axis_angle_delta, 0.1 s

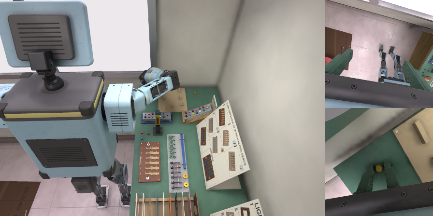R 517 -343 14, 25 -9 -96, -35 -94 0, 24. L 418 261 474, 0 0 -100, 0 -100 0, 110. Base. Camera -574 -401 1146, 63 -2 -77, -3 -100 0

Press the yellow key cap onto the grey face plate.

right position: 0.0 0.0 0.1; rotation: 0.78 -0.62 -0.08 0.1
left position: 0.0 0.0 0.0
base: 0.0 0.0 0.0
